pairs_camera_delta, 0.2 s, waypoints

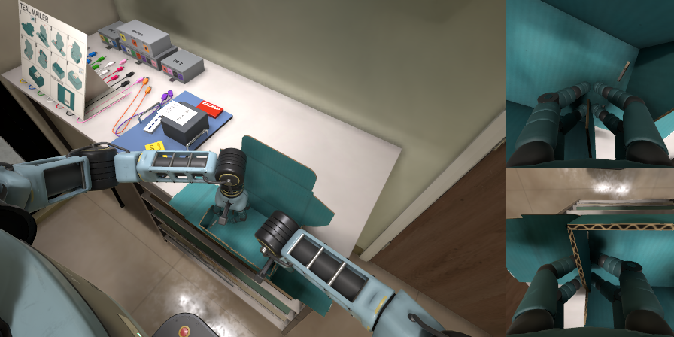R 76 224 704, 13 46 88, -81 -46 36, 0, tips 18 -7 129, 19 5 128, -19 3 129, -19 -9 130. L -58 131 783, -5 60 80, -97 -22 10, 2, tips 18 11 130, 19 -7 130, -19 -7 130, -19 9 130. Base. Camera 1591, 3 -61 -80

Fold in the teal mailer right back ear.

R: position x=-1 y=+1 z=+1 rotation rx=-0.1 ry=+0.0 rz=+0.0 thumb thumb_x=+0 thumb_y=+20 thumb_z=-12 index index_x=+0 index_y=-29 index_z=-21 middle middle_x=+0 middle_y=-34 middle_z=-27 ring ring_x=+0 ring_y=+36 ring_z=-28 | L: position x=+0 y=+2 z=+1 rotation rx=-0.3 ry=-0.1 rz=+0.2 grip=+22 thumb thumb_x=+0 thumb_y=+9 thumb_z=+1 index index_x=+0 index_y=-13 index_z=+2 middle middle_x=+0 middle_y=-10 middle_z=+1 ring ring_x=+0 ring_y=+8 ring_z=+1 | base forward=+0 left=+0 turn_left=+0.0
